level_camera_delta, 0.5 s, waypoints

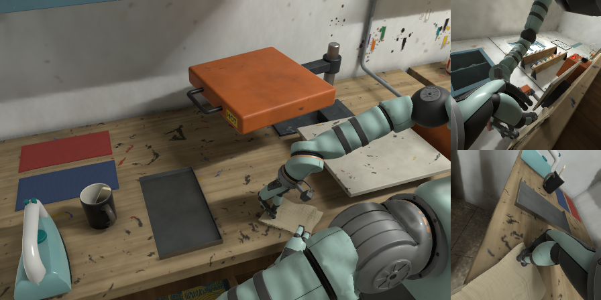R 119 808 768, 17 98 -3, -96 18 20, 0, tips 11 43 103, 18 40 105, 4 40 105. L 180 799 671, 37 51 78, -23 86 -45, 13, tips 13 -27 104, 18 -52 105, 4 -52 105. Camera 832, -1 61 79, 100 1 0

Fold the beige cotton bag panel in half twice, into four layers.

R525479501t501494501i500502501m500502500 L504494488500500498500i500500500m500500500
